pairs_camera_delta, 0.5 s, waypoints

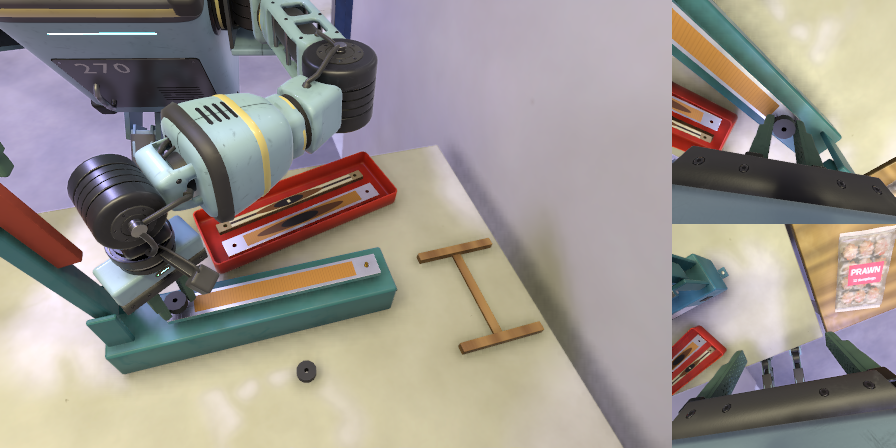R -473 -71 525, -4 61 79, -100 4 -8, 110. L -217 104 577, -3 61 79, -68 57 -46, 28. Base. Camera 636, 4 -61 -79

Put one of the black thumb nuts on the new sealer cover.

R: position x=+0 y=+0 z=+0 | L: position x=+0 y=+2 z=+3 rotation rx=-1.2 ry=+17.9 rz=+23.5 grip=-27 | base forward=+0 left=+0 turn_left=+0.0
